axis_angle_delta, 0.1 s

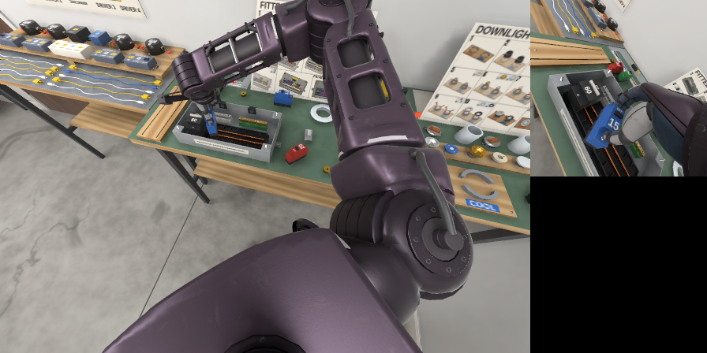R 561 -97 989, -1 1 -100, 95 -32 -1, 39, tips 12 12 105, 21 64 106, 5 64 106, -9 36 47, -18 35 43. Base. Camera 107 -34 1379, 41 -23 -88, -50 -87 0

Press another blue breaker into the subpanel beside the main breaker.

position: 3.0 0.2 -1.0; rotation: -0.01 -0.02 -1.00 16.5; gripper: 2.4; thumb: 0.1 1.4 -0.2; index: -0.1 -0.8 -0.1; middle: 0.0 -0.6 -0.1; ring: 0.0 0.0 0.0; little: 0.0 0.0 0.0
base: 0.0 0.0 0.0
